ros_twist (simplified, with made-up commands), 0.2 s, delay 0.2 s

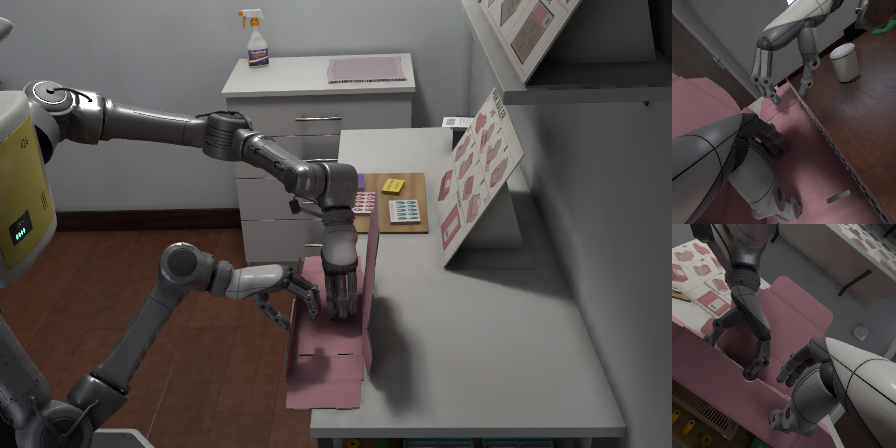R 622 -69 862, 51 3 -86, 86 6 51, 40, tips 14 20 134, 25 74 135, 6 78 135, -11 76 132. L 681 39 818, 1 -1 -100, -11 99 -2, 73, tips 12 -7 133, 25 -96 135, 6 -97 135, -11 -97 131. Base. Camera 786 -1175 1659, -7 87 -48, 100 5 -5

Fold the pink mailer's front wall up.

right_twist: {linear: {x: 0.030, y: 0.003, z: -0.014}, angular: {x: 0.00, y: 0.30, z: 0.01}}
right_gripper: {position: 0.020}
right_thumb: {thumb_x: -0.005, thumb_y: -0.043, thumb_z: 0.011}
right_index: {index_x: 0.006, index_y: 0.013, index_z: 0.000}
right_middle: {middle_x: 0.000, middle_y: -0.003, middle_z: 0.003}
right_ring: {ring_x: 0.000, ring_y: -0.025, ring_z: 0.000}
left_twist: {linear: {x: 0.000, y: 0.000, z: 0.000}, angular: {x: 0.00, y: 0.00, z: 0.00}}
left_gripper: {position: 0.084}
left_thumb: {thumb_x: 0.000, thumb_y: 0.000, thumb_z: 0.000}
left_index: {index_x: 0.000, index_y: 0.000, index_z: 0.000}
left_middle: {middle_x: 0.000, middle_y: 0.000, middle_z: 0.000}
left_ring: {ring_x: 0.000, ring_y: 0.000, ring_z: 0.000}
cmd_vel: {linear: {x: 0.000, y: 0.000}, angular: {z: 0.00}}
